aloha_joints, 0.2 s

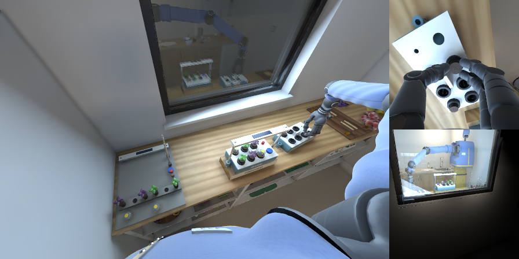R joints 87 67 -123 44 -65 23 -92, 621 -996 117, -5 1 -100, -96 27 5, 20, tips 0 -21 177, 15 21 178, -15 22 178. Torso joints 931. Base. Camera 133 -29 886, 66 -14 -74, -21 -98 -1
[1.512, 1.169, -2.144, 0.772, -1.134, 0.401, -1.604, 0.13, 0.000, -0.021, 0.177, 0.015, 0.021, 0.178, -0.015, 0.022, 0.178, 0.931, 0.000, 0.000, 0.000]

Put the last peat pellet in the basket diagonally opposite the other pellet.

[1.495, 1.162, -2.140, 0.764, -1.121, 0.406, -1.600, 0.04, 0.000, -0.018, 0.176, 0.015, 0.018, 0.177, -0.015, 0.018, 0.177, 0.931, 0.000, 0.000, 0.000]
